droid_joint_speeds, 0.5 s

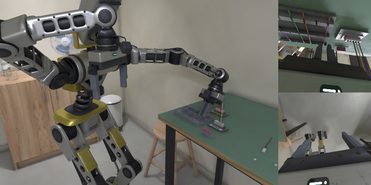R joints 149 49 -125 101 -53 98 -138, 387 -259 314, 0 0 -100, 0 -100 0, 110. L joints 86 46 -99 63 -54 82 -106, 507 250 47, -19 -50 -84, 89 -45 6, 16. Torso joints 328. Base. Camera 820 -722 534, -54 76 -35, 82 57 -3

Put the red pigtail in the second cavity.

[0.00, 0.00, 0.00, 0.00, 0.00, 0.00, 0.00, 0.00, -0.03, -0.02, 0.01, -0.10, 0.08, 0.07, 0.07, 0.85, 0.000, 0.000, 0.000, 0.000]
